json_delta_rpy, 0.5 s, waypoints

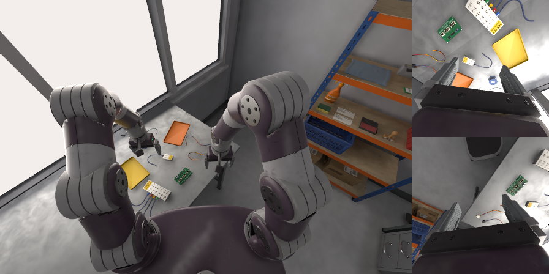R 341 -80 1071, 0 0 -100, 0 100 0, 94. L 439 248 1050, 0 0 -100, 0 100 0, 94. Base. Camera 17 -2 1713, 60 -4 -80, -7 -100 0

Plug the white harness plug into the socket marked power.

{"right": {"position": {"x": -0.3, "y": -1.2, "z": 0.0}, "rotation": {"roll": 0.1, "pitch": 0.0, "yaw": 0.0}}, "left": {"position": {"x": 47.2, "y": -9.6, "z": -36.2}, "rotation": {"roll": 6.5, "pitch": -4.7, "yaw": -27.2}}}
